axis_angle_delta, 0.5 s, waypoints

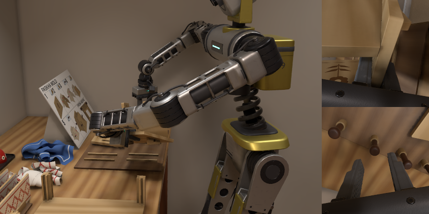R 282 -526 858, 4 -9 -100, 90 43 0, 37. L 368 -96 891, -63 -61 -47, 17 48 -86, 11. Base. Camera 524 1278 1388, -17 -95 -27, -98 17 0

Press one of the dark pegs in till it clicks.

right position: -0.1 0.1 -3.9; rotation: 0.00 0.00 -1.00 0.5
left position: 0.0 0.0 0.1; rotation: -0.82 0.58 0.00 0.3; gripper: 0.0
base: 0.0 0.0 0.0
